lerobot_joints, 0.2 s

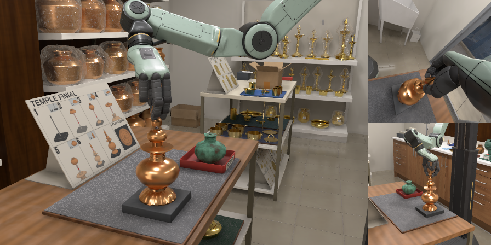R joints -27 38 68 39 -111 -89, 539 364 275, 0 -1 -100, -64 77 -1, 20, tips 20 36 149, 30 74 150, 8 75 150, -14 51 67. Torso joints 824. Camera 204 1152 476, 30 -92 -26, -95 -32 1
{"j1.pos": -27.1, "j2.pos": 38.3, "j3.pos": 68.5, "j4.pos": 38.6, "j5.pos": -110.8, "j6.pos": -89.5, "grip.pos": 17, "thumb_x.pos": 19.8, "thumb_y.pos": 35.6, "thumb_z.pos": 148.5, "index_x.pos": 30.4, "index_y.pos": 74.4, "index_z.pos": 150.0, "middle_x.pos": 7.8, "middle_y.pos": 74.7, "middle_z.pos": 150.1, "ring_x.pos": -13.5, "ring_y.pos": 51.4, "ring_z.pos": 66.9, "t1.pos": 823.9}

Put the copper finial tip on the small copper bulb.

{"j1.pos": -27.1, "j2.pos": 38.1, "j3.pos": 68.7, "j4.pos": 38.6, "j5.pos": -110.7, "j6.pos": -89.5, "grip.pos": 5, "thumb_x.pos": 20.7, "thumb_y.pos": 46.6, "thumb_z.pos": 145.8, "index_x.pos": 29.7, "index_y.pos": 69.5, "index_z.pos": 148.9, "middle_x.pos": 8.3, "middle_y.pos": 68.9, "middle_z.pos": 147.9, "ring_x.pos": -13.5, "ring_y.pos": 50.5, "ring_z.pos": 67.4, "t1.pos": 823.9}
